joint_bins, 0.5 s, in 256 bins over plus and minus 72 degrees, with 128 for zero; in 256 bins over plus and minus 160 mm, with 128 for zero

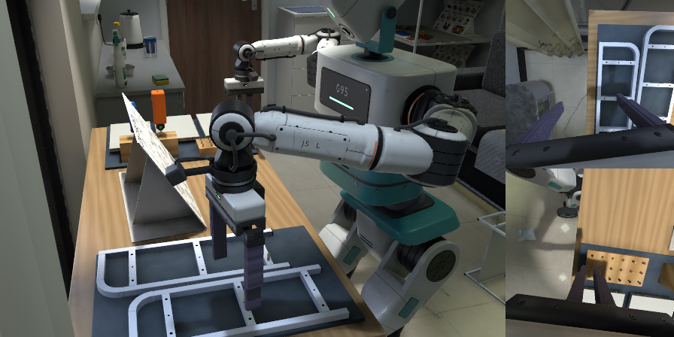R joints 85 128 -86 125 -88 88 -83, 173 -535 94, 0 0 -100, 98 -18 0, 18. L joints 102 42 -91 66 95 -100 24, 566 335 187, 0 0 -100, 0 -100 0, 128. Torso joints 279. Base. Camera 797 914 675, -37 -82 -43, -91 41 0

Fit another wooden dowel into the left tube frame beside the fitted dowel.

126 125 119 126 123 119 128 37 128 128 128 128 128 128 128 255 128 128 128 128
